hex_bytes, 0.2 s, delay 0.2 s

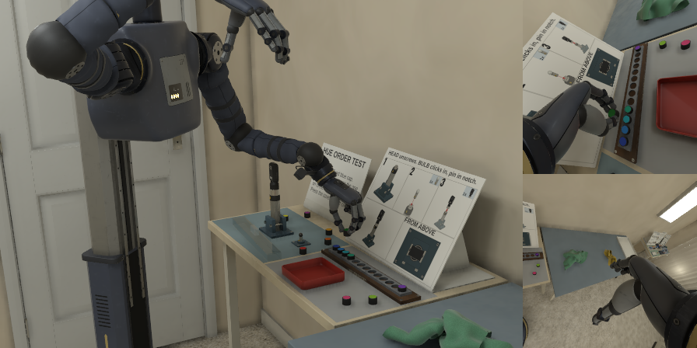R -18 100 1239, 0 100 0, 92 0 -39, 96, tips 15 -12 123, 21 106 124, 4 106 125, -13 107 122, -28 104 102. L 204 611 1719, 3 100 -2, -87 3 50, 12, tips 16 -34 123, 23 -61 125, 6 -61 125, -10 -43 56, -22 -42 51. Base. Camera 705, -1 25 97, 100 4 0

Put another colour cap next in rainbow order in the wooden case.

8008008008008008000008008008008008008008008008008008008008008008008B57798B680C7EA690FFC800800800800800800800800800800800800800800800800800800
